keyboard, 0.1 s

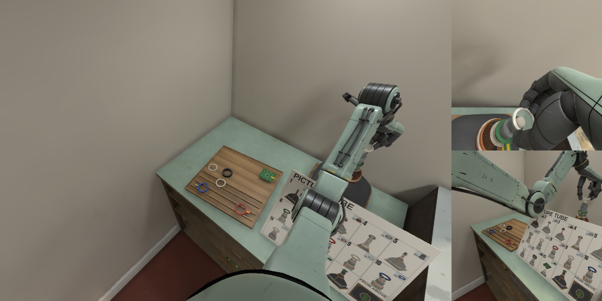R 513 513 516, 1 100 1, 96 -2 28, 40, tips 19 25 149, 31 84 150, 8 85 149, -14 51 67. Base. Camera 819, 0 72 69, 100 0 0

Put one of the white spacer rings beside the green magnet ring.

> f3 s1 x15
